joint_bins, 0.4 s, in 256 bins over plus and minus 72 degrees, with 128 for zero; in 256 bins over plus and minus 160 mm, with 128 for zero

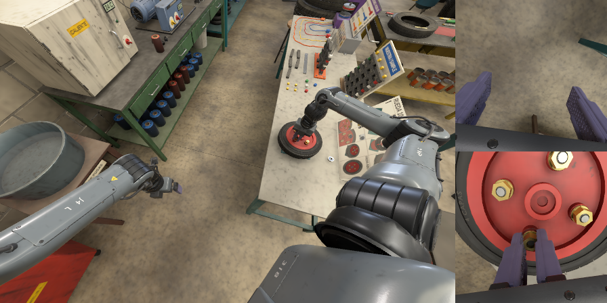R joints -44 71 33 85 -75 -12 -29, 253 -658 98, 0 0 -100, -98 -17 -1, 16. L joints 103 2 -130 85 -49 17 -50, 501 16 160, 0 -4 -100, -71 -71 3, 94. Torso joints 503. Base. Camera 205 -46 818, 33 -34 -88, -72 -69 0

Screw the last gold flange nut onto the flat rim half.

128 127 129 129 128 127 217 0 128 128 128 128 128 128 128 255 128 128 128 128
